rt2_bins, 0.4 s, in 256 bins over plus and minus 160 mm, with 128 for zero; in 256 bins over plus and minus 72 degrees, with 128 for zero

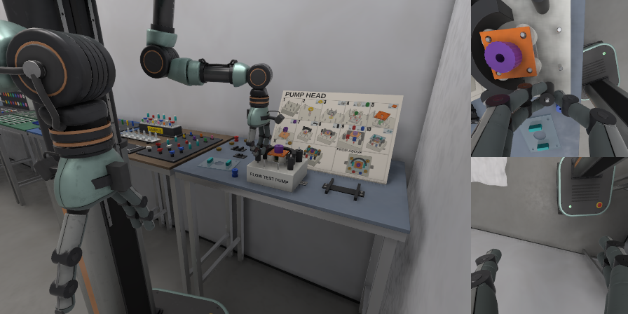R 182 -290 137, 0 0 -100, 0 100 0, 126, tips 0 -75 146, 12 74 147, -12 74 147. L 300 254 104, -2 4 -100, -42 -91 -3, 7, tips 0 13 145, 12 -12 146, -12 -12 146. Base. Camera 412 -512 374, -22 91 -35, 97 23 -2

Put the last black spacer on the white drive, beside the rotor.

0 128 128 128 128 128 128 0 128 128 128 128 128 128 128 128 128 128 128 123 128 128 128 232 128 137 131 128 121 131 128 119 131 128 128 128
